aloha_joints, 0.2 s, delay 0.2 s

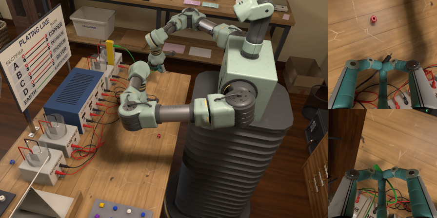R joints 83 51 -91 117 125 -129 31, 427 -310 951, -4 -30 -95, 15 94 -30, 2, tips 0 -7 130, 9 4 133, -9 4 133. L joints 78 12 -89 97 130 -135 59, 438 54 916, -7 28 -96, -21 93 29, 2, tips 0 8 130, 9 -4 132, -9 -3 133. Torso joints 406. Base. Camera 194 903 1829, 11 -71 -69, -98 -20 6
[1.353, 0.208, -1.558, 1.693, 2.276, -2.360, 1.023, 0.01, 0.000, 0.008, 0.130, 0.009, -0.004, 0.132, -0.009, -0.003, 0.133, 1.454, 0.884, -1.591, 2.036, 2.181, -2.258, 0.546, 0.01, 0.000, -0.007, 0.130, 0.009, 0.004, 0.133, -0.009, 0.004, 0.133, 0.406, 0.000, 0.000, 0.000]

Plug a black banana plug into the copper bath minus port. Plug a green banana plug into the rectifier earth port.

[1.334, 0.358, -1.606, 1.807, 1.950, -2.493, 0.248, 0.00, 0.000, 0.005, 0.129, 0.000, 0.000, 0.126, 0.001, 0.000, 0.126, 1.440, 0.591, -1.574, 2.007, 2.007, -2.486, 0.143, 0.00, 0.000, -0.004, 0.128, -0.001, -0.001, 0.125, 0.001, 0.000, 0.126, 0.406, 0.000, 0.000, 0.000]
